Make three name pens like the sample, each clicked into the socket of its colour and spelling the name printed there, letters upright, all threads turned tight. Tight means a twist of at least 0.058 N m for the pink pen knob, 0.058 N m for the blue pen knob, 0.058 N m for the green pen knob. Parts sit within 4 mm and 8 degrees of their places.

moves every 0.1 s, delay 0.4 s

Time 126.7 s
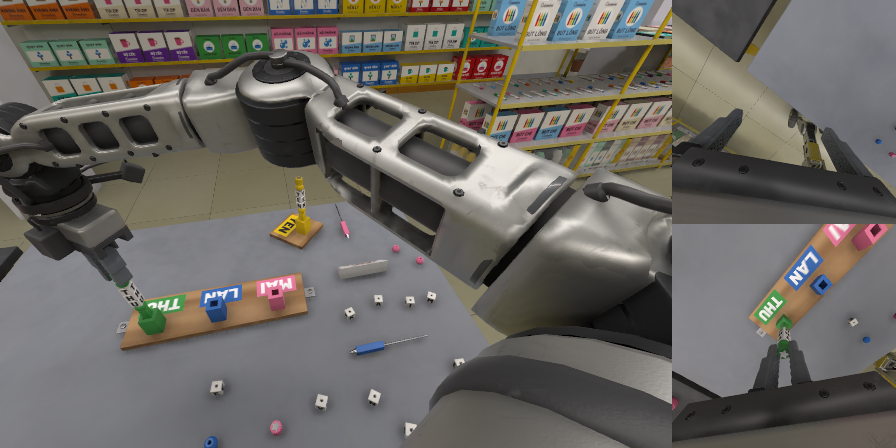C541 R418588317500600500590500456015e490525318 L375578235500600500577500564110e390530164

hold
hold
R499500500500500500513
hold
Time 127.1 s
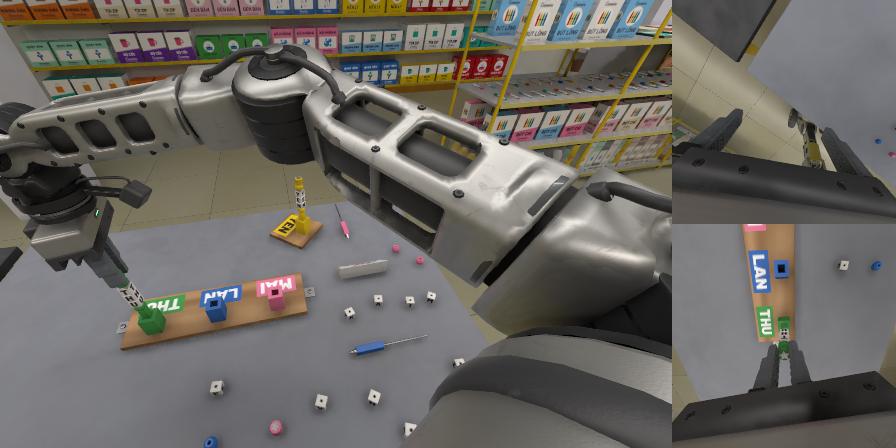C541 R418588317500600500542500409015e489523318 L375578234500600500577500564110e389530164

R500500500
hold
R501498500
R502487503
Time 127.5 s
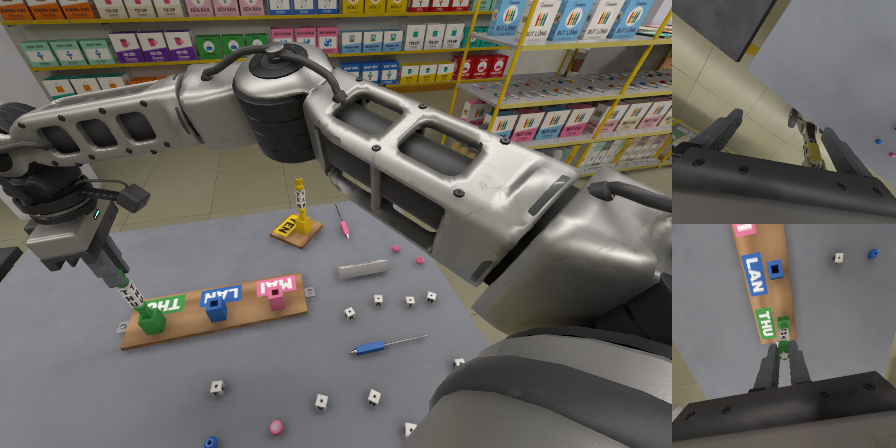C541 R418587317500600500532500405019e489523318 L375578234500600500577500564110e389530164

R505475509
R513473523
R521479536
R526488544
